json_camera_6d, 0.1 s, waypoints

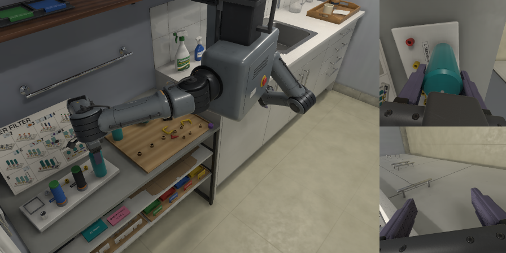R 487 -172 1819, 43 16 89, -37 93 1, 94. L -427 138 1337, -1 76 64, 56 53 -63, 58. Base. Camera 1118, 0 -76 -65
{"right": {"position": [0.487, -0.172, 1.819], "rotation": [0.828, 0.330, -0.453, -0.365, 0.931, 0.011], "gripper": 0.094}, "left": {"position": [-0.427, 0.138, 1.337], "rotation": [0.825, -0.360, 0.435, 0.565, 0.534, -0.629], "gripper": 0.058}, "base": [0.000, 0.000, 0.000]}

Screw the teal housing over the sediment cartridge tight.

{"right": {"position": [0.488, -0.171, 1.819], "rotation": [0.828, 0.330, -0.453, -0.365, 0.931, 0.011], "gripper": 0.094}, "left": {"position": [-0.425, 0.139, 1.337], "rotation": [0.997, 0.052, -0.061, -0.080, 0.644, -0.761], "gripper": 0.056}, "base": [0.000, 0.000, 0.000]}
